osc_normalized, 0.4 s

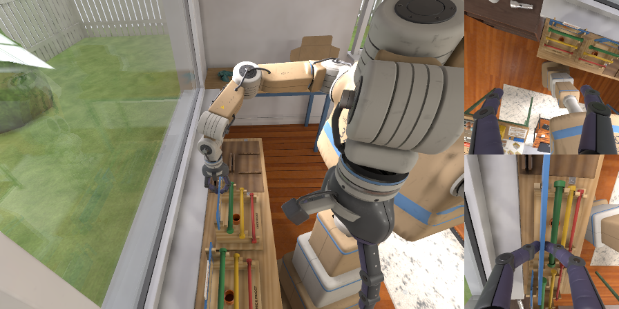R 465 -217 1097, -4 1 -100, -95 31 4, 0, tips 0 -8 145, 0 8 146. L 389 241 1462, 0 0 -100, 0 -100 0, 126, tips 0 75 146, 0 -74 147. Base. Camera 562 361 1800, -19 -72 -67, -95 30 -4

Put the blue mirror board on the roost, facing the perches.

[0.000, 0.000, -0.123, 0.000, 0.000, 0.000, 1.00, 0.000, 0.000, 0.000, 0.000, 0.000, 0.000, 0.000, 0.000, 0.000, 0.000, 0.000, 0.000, -1.00, 0.000, 0.000, 0.000, 0.000, 0.000, 0.000, 0.000, 0.000, 0.000]
